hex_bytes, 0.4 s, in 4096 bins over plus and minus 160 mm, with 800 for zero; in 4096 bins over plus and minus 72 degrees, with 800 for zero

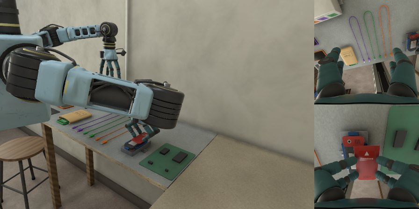R -39 421 739, 1 100 0, 82 0 -57, 34, tips 19 -25 109, 19 26 110, -19 26 110, -19 -25 110. L -227 220 1006, 0 100 0, 63 0 -78, 112, tips 19 66 131, 19 -66 131, -19 -66 131, -19 66 131. Base. Camera 474, 2 34 94, 100 -6 0

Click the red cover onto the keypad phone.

7C875D8AB800800800D39800800800800800800800800800800800800800800800800800800000800800800800800800800800800800800800800800800
